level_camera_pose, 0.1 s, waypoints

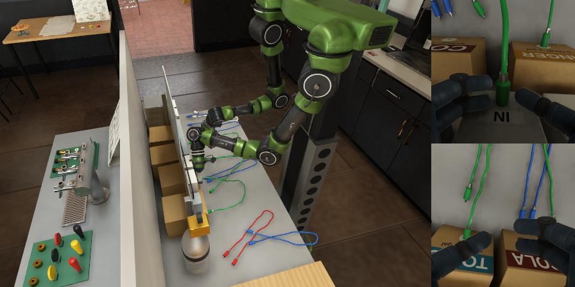R -58 1048 1172, -1 99 -10, 62 -7 -78, 23, tips 0 -21 130, 12 19 131, -12 20 131. L -108 1028 903, -9 100 -2, 21 0 -98, 23, tips 0 21 130, 12 -19 131, -12 -20 130. Base. Camera 1229, -1 66 75, 100 2 0
R485762543499599490562493422023t500500500i500500500m500500500 L473757476491600498521500402023t500500500i500500500m500500500 B500500500

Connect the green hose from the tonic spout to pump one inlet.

R485773531497599490566494425024t500499500i500501500 L481750477491600498522500402023 B501500500
